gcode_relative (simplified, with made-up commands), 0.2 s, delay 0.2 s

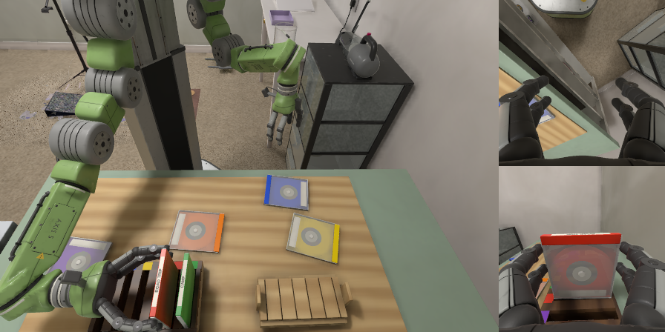R 515 -480 141, 76 65 0, 64 -76 -5, 111, tips 18 -65 147, 18 63 146, -18 63 146, -18 -64 146. L 423 118 85, 10 1 -99, 0 100 1, 100, tips 18 59 147, 18 -58 147, -18 -59 147, -18 59 147. Base. Camera 729 -508 662, -39 54 -75, 79 61 4

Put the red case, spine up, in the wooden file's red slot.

T1 G91 G1 X-1.2 Y1.5 Z-6.0 A-0.9 B-0.3 C0.1 S96.4
T2 G91 G1 X0.0 Y0.0 Z0.0 A0.0 B0.0 C0.0 S100.9
